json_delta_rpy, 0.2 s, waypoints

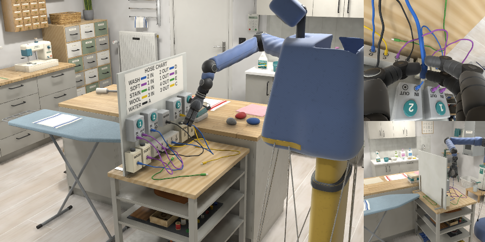R 730 -150 279, 34 27 -90, -42 90 11, 5, tips 0 -17 159, 15 9 162, -15 13 160. Base. Camera -515 1993 1134, 49 -81 -32, -86 -51 -2

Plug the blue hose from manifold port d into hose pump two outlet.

{"arm": {"position": {"x": 38.7, "y": 6.7, "z": 2.5}, "rotation": {"roll": 0.3, "pitch": 3.9, "yaw": -10.5}, "grip": 0.00, "thumb": {"thumb_x": 0.0, "thumb_y": 5.0, "thumb_z": -2.0}, "index": {"index_x": 0.0, "index_y": -5.3, "index_z": -3.3}, "middle": {"middle_x": 0.0, "middle_y": -3.2, "middle_z": -1.3}}}
